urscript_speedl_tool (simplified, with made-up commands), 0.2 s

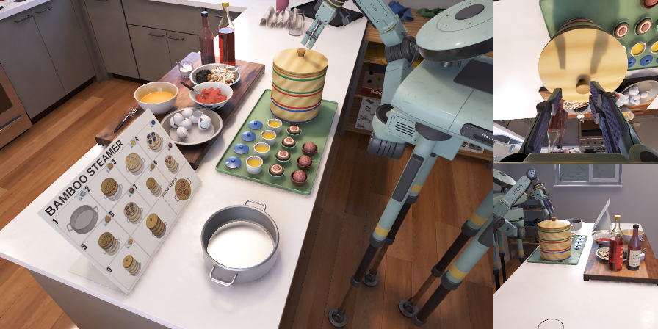R 239 491 1200, -35 92 20, -49 0 -87, 48. Base. Camera 809, 0 68 73, 100 0 0

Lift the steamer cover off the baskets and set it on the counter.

speedl(in_tool([-0.017, 0.035, 0.039, -0.03, 0.13, -0.13]), a=5)
rq_move(154)
set_base([0.000, 0.000, 0.00])
